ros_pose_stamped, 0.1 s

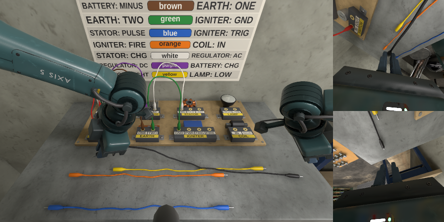R 360 -378 111, -1 -56 -83, 98 -16 9, 17. L 362 169 125, 3 49 -87, -91 -36 -23, 10. Base. Head 0 40. Camera 114 0 468, 76 0 -64, 0 -100 0
right_pose: {position: {x: 0.3597, y: -0.3778, z: 0.1106}, orientation: {x: 0.736, y: 0.611, z: -0.191, w: 0.220}}
right_gripper: {position: 0.0170}
left_pose: {position: {x: 0.3622, y: 0.1686, z: 0.1251}, orientation: {x: -0.815, y: 0.522, z: 0.124, w: 0.219}}
left_gripper: {position: 0.0099}
base: {forward: 0.0000, left: 0.0000, turn_left: 0.000}
head: {pan: -0.001, tilt: 0.701}

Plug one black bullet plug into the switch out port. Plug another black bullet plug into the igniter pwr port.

right_pose: {position: {x: 0.3572, y: -0.3807, z: 0.0896}, orientation: {x: 0.703, y: 0.619, z: -0.253, w: 0.244}}
left_pose: {position: {x: 0.3623, y: 0.1687, z: 0.1251}, orientation: {x: -0.815, y: 0.522, z: 0.124, w: 0.219}}
left_gripper: {position: 0.0000}
base: {forward: 0.0001, left: -0.0001, turn_left: 0.000}
